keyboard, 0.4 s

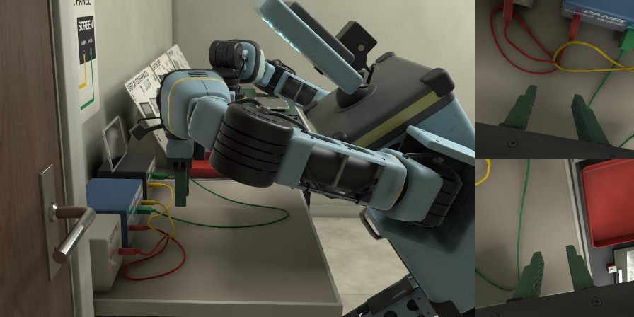R -26 341 1316, 0 100 0, -1 0 100, 32. L -102 376 967, 0 100 -1, -1 1 100, 48. Base. Camera 1289, 1 29 96, 100 -2 0

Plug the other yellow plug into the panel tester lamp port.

L> d49 r17 s87 z8
